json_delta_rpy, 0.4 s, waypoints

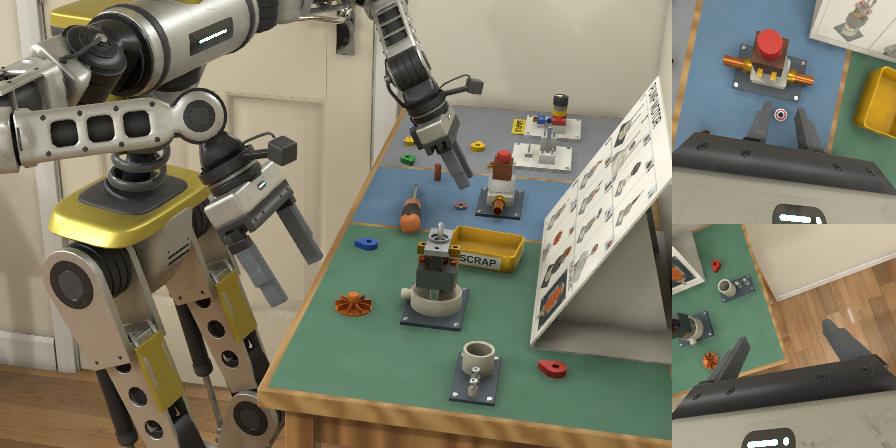R 428 -349 184, 54 5 -84, 10 -99 0, 102. L 407 312 59, 47 11 -87, 23 -97 0, 33. Base. Camera 944 -1324 753, -39 82 -42, 90 43 1

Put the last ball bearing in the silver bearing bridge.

{"right": {"position": {"x": 0.1, "y": 0.1, "z": 0.1}}, "left": {"position": {"x": 0.8, "y": 0.2, "z": -39.6}, "rotation": {"roll": 0.0, "pitch": 0.0, "yaw": -0.1}}, "base": {"forward": -0.2, "left": 0.0, "turn_left": 0.0}}
